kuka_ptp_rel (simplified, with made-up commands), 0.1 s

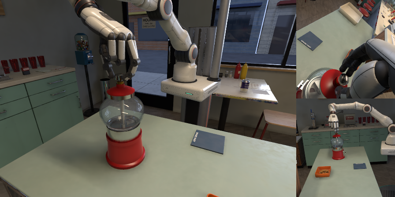R joints 2 45 47 -9 125 -152, 691 98 330, 2 0 -100, -32 95 -1, 38, tips 21 37 176, 34 96 178, 9 96 178, -14 57 93, -30 56 84. Torso joints 589. Base. Camera 1019 505 450, -70 -61 -38, -65 76 -1

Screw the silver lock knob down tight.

PTP_REL {A1 -0.21, A2 0.64, A3 -1.14, A4 -1.34, A5 1.60, A6 -1.80}
GRIP(33.0)
SET_thumb({thumb_x 0.0, thumb_y 2.5, thumb_z 0.0})
SET_index({index_x 0.0, index_y -3.1, index_z 0.0})
SET_middle({middle_x 0.1, middle_y -2.7, middle_z 0.1})
